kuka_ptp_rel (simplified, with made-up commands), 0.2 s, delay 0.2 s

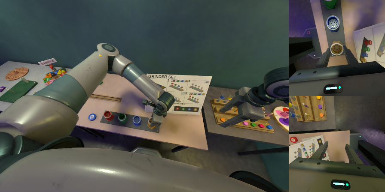R joints 93 75 -94 141 -91 88 -12, 383 -352 1052, 0 0 -100, -98 21 0, 74. L joints 83 6 -113 122 -106 81 29, 366 -4 891, 0 14 -99, 100 -1 0, 55. Torso joints 802. Base. Head 10 55. Camera 126 10 1517, 56 10 -82, 17 -98 0

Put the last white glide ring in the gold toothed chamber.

L: PTP_REL {A1 -0.34, A2 -0.04, A3 -0.27, A4 -0.29, A5 -0.40, A6 -0.14, A7 -0.08}
L: GRIP(49.9)
